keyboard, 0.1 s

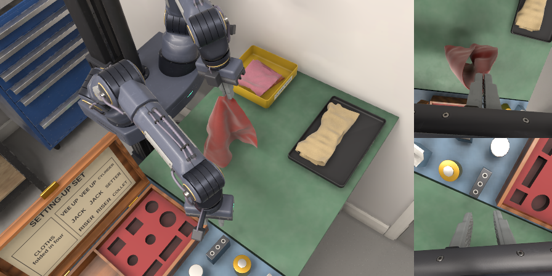R -79 909 351, 0 100 0, -99 0 15, 31. L -23 761 645, 15 99 -2, 85 -14 -51, 2. Camera 1091, -9 83 55, 99 10 0

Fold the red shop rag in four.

L> d11 r7 w4 e1 l1 x2
